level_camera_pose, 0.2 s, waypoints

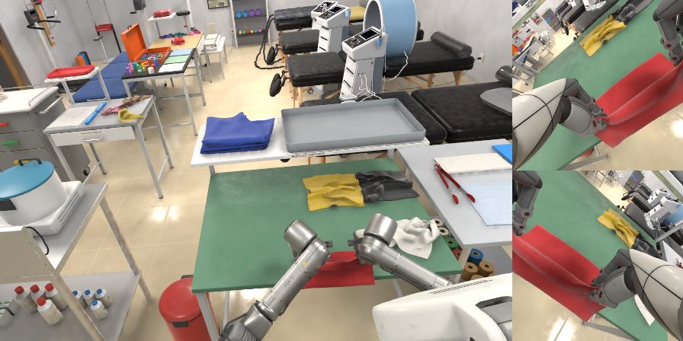R 270 941 764, 1 99 -15, -5 15 99, 0, tips 16 38 135, 25 53 135, 9 57 138, -11 52 131. L 74 940 762, 0 99 -14, -3 -14 -99, 0, tips 17 -39 135, 25 -54 136, 6 -54 136, -11 -51 132. Base. Camera 1028, -6 57 82, 99 10 0
R567735441501599485495515599000t500500500i500500500m500500500r500500500 L518735441500599486497486401000t500500500i500500500m500500500r500500500 B500500500

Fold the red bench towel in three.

R568737444501597477496523597000t505541480i495480490m496483491 L518737443500597477498477403000t505460480i494522489m499512494
